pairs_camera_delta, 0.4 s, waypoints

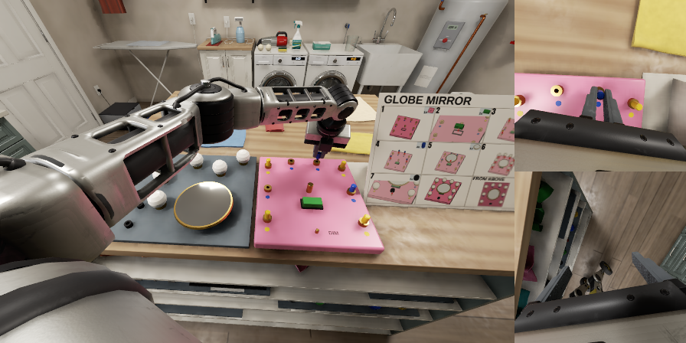R 464 290 179, 15 66 74, 53 58 -62, 110. L 196 -57 614, 7 46 89, 98 15 -16, 13. Base. Head 28 43. Camera 1350, 0 -73 -68

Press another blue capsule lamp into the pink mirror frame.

R: position x=+0 y=+0 z=+0 | L: position x=+0 y=+5 z=+4 grip=-12 | base forward=+0 left=+0 turn_left=+0.0
